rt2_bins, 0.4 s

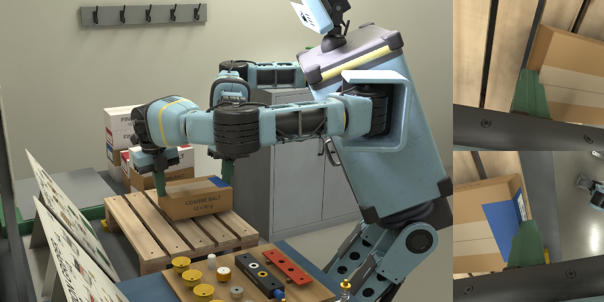R 395 101 923, 9 7 -99, -84 -52 -11, 0. L 562 198 928, -9 -7 -99, -84 -53 11, 0. Base. Camera 301 1437 1453, 7 -95 -31, -100 -7 -1

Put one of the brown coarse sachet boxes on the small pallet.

0 128 127 123 128 128 128 255 128 128 123 128 128 128 254 128 128 128
